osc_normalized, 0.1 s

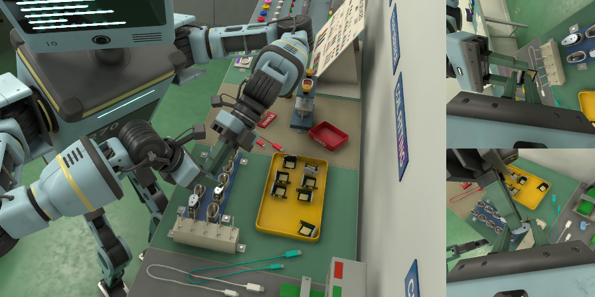R 479 0 1010, 14 63 -77, 98 -21 1, 40. L 476 19 1022, 3 -77 -63, 13 63 -77, 17. Base. Camera 1005 -441 1720, -54 50 -67, 68 73 0

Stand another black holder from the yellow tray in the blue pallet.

[-0.004, -0.022, -0.025, 0.000, 0.000, 0.000, 0.39, 0.003, 0.040, 0.031, 0.000, 0.000, 0.000, 0.70, 0.000, 0.000, 0.000]
